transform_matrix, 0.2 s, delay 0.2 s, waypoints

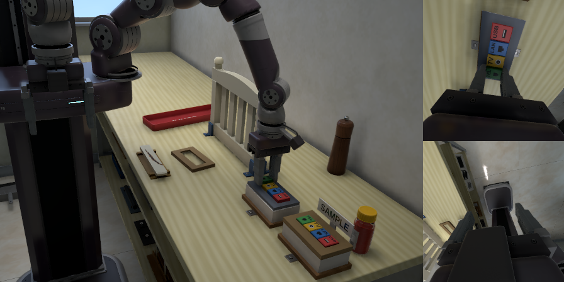R 346 19 265, 0 0 -100, 0 -100 0, 94. L 377 486 72, 2 1 -100, 0 -100 -1, 33. Base. Camera 1109 -11 568, -82 38 -42, 40 91 5
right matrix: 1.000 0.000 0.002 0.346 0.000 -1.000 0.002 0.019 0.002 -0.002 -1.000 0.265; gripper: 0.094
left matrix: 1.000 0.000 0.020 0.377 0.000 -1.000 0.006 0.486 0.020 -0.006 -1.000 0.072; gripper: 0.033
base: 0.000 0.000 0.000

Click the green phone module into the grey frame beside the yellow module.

right matrix: 1.000 0.000 -0.001 0.348 0.000 -1.000 -0.001 0.021 -0.001 0.001 -1.000 0.265
left matrix: 1.000 0.000 0.002 0.376 0.000 -1.000 -0.001 0.486 0.002 0.001 -1.000 0.064; gripper: 0.000
